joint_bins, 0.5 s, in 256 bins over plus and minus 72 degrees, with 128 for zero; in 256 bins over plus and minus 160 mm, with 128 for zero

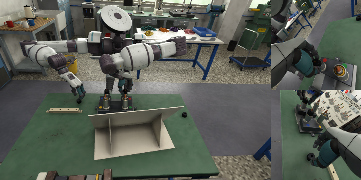R joints 128 80 -83 130 95 -59 0, 587 -260 65, 0 0 -100, 64 77 0, 39, tips 21 29 153, 34 88 155, 9 88 154. L joints 151 24 -105 103 128 -112 -148, 607 55 122, 0 0 -100, 70 -71 0, 29, tips 22 -34 153, 34 -84 154, 9 -84 154. Torso joints 250. Base. Camera 1422 32 717, -81 9 -58, 7 100 6

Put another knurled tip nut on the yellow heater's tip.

128 128 128 128 128 128 128 83 128 128 128 128 128 128 128 128 128 126 144 127 125 151 163 202 84 128 130 128 128 128 128 128 127 128 128 128 128 128
